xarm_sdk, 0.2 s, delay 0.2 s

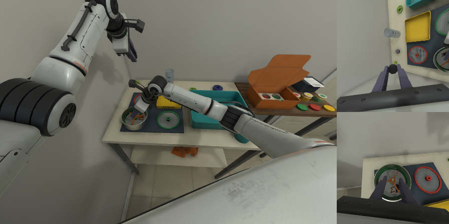R 587 15 86, 36 46 -81, 79 -62 0, 42. L 742 -50 318, 60 -22 -77, -75 21 -63, 30. Camera 144 -25 553, 62 -21 -75, -32 -95 0
right.set_servo_cartesian([586.6, 15.2, 86.2, -179.9, -35.6, 51.8])
right.set_gripper_position(278)
left.set_servo_cartesian([742.2, -50.3, 317.8, -140.7, -2.1, -107.5])
left.set_gripper_position(198)

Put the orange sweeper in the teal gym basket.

right.set_servo_cartesian([595.4, 25.9, 67.2, -180.0, -35.6, 51.7])
left.set_servo_cartesian([742.1, -50.4, 317.9, -140.7, -2.1, -107.5])
left.set_gripper_position(0)
